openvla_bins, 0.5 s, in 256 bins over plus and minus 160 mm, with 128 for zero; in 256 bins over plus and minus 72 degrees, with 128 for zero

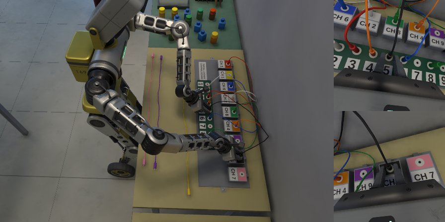R 345 212 1227, 67 41 62, -3 85 -53, 23. L 218 -11 1365, 67 41 62, -3 85 -52, 23. Base. Camera 1205, 0 -53 -85

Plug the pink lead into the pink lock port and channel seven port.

93 104 89 117 113 124 53 101 86 101 139 124 142 53 128 128 128
